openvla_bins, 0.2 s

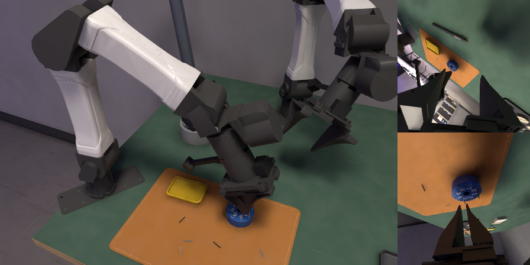R 93 153 634, 47 79 38, 41 -58 70, 12. L 225 13 694, -50 82 29, 86 50 6, 75. Camera 567, -2 -78 -62

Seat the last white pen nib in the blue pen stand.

111 128 116 128 137 135 39 128 128 128 128 128 128 254
